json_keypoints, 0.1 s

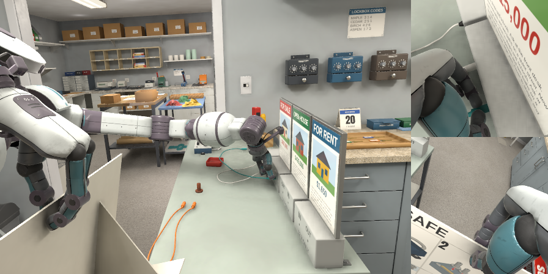R 491 -471 330, -13 1 -99, 98 -17 -13, 0, tips 22 44 152, 29 61 154, 7 62 154. L 938 279 33, 28 -24 -93, 4 -96 26, 0, tips 25 -44 133, 28 -69 136, 9 -56 78. Base. Camera 707 -830 517, -2 97 -25, 100 1 -5
{"right": {"points": [506.3, -472.9, 448.8, 480.9, -469.6, 331.1, 500.4, -473.1, 328.5], "thumb": [21.6, 44.0, 152.0], "index": [29.3, 60.7, 153.5], "middle": [6.5, 61.8, 153.9]}, "left": {"points": [904.8, 308.4, 144.0, 938.8, 269.6, 35.2, 938.0, 288.9, 29.9], "thumb": [25.3, -43.8, 132.9], "index": [28.0, -68.5, 135.7], "middle": [8.7, -56.2, 78.0]}, "base": [0.0, 0.0, 0.000]}

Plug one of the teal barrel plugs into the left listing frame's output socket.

{"right": {"points": [505.9, -473.0, 449.8, 480.5, -469.8, 332.1, 500.0, -473.2, 329.5], "thumb": [24.6, 73.2, 139.8], "index": [28.6, 40.7, 143.4], "middle": [6.9, 52.1, 148.8]}, "left": {"points": [903.5, 307.3, 144.7, 937.3, 268.6, 35.8, 936.6, 287.9, 30.5], "thumb": [28.1, -63.9, 120.9], "index": [30.8, -49.5, 123.6], "middle": [8.7, -56.2, 78.1]}, "base": [0.1, 0.0, 0.000]}
